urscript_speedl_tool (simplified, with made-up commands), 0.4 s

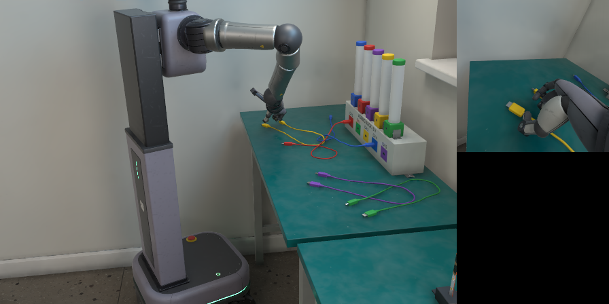R 131 623 1821, -38 83 41, 73 0 68, 16, tips 13 19 90, 14 60 91, 5 36 62, -8 34 55. Base. Camera 653, -2 38 92, 100 5 0

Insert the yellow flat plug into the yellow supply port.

speedl(in_tool([-0.012, -0.002, 0.067, -0.01, 0.00, 0.02]), a=5)
rq_move(203)
set_thumb([0.000, 0.000, 0.000])
set_index([0.000, 0.000, 0.000])
set_middle([0.000, 0.000, 0.000])
set_ring([0.000, 0.000, 0.000])
set_base([0.000, 0.000, 0.000])
